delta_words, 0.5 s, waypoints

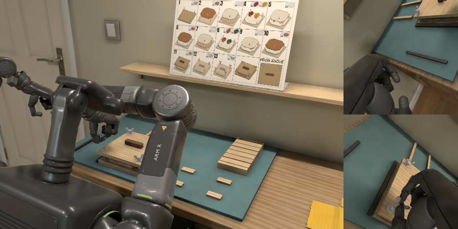R -231 485 926, 0 100 0, 51 0 86, 2, tips 18 34 106, 19 57 108, 6 45 63, -10 42 56, -22 41 51. L -468 448 1062, 0 100 0, -90 0 -43, 16, tips 17 -25 107, 17 -68 108, 6 -44 74, -10 -40 66, -21 -39 59. Base. Camera 578, 0 39 92, 100 1 0

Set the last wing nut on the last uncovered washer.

R right 1 down 3 near 1 tipaway 1 ccw 9 tipright 4 close 2t500504498i501495498m500500500r500500500l501499501 L right 0t500500500i500501500m500500499r500500500l500500499 B500500500
